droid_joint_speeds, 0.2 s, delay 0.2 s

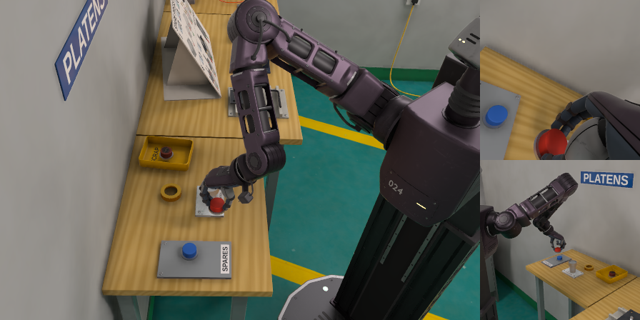R joints -43 134 15 137 -120 73 -30, 380 -300 975, 1 1 -100, 44 -90 0, 27, tips 13 19 104, 20 58 105, 5 60 105, -8 34 49, -18 34 45. Torso joints 692. Base. Camera 794 210 1758, -49 -52 -70, -77 64 6

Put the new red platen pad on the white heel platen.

[0.27, -0.06, -0.74, -0.24, 0.17, -0.25, 0.26, 0.85, 0.000, 0.008, -0.003, -0.004, -0.009, -0.006, 0.001, -0.010, 0.000, 0.000, 0.000, 0.000, 0.000, 0.000, 0.000, -0.007, 0.000, 0.000, 0.00]
